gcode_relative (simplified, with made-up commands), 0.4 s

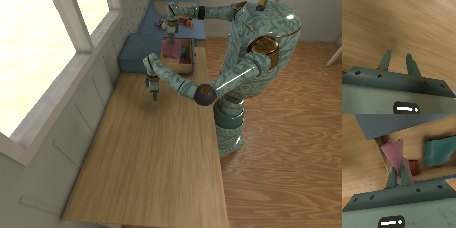R 493 -238 221, -1 0 -100, 1 -100 0, 10. L 546 250 157, 0 0 -100, -17 99 0, 40. Base. Camera 413 912 813, 4 -63 -77, -100 -8 2

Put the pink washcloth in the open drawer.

T1 G91 G1 X3.4 Y17.6 Z-40.2 A0.2 B-0.2 C0.0 S5.4
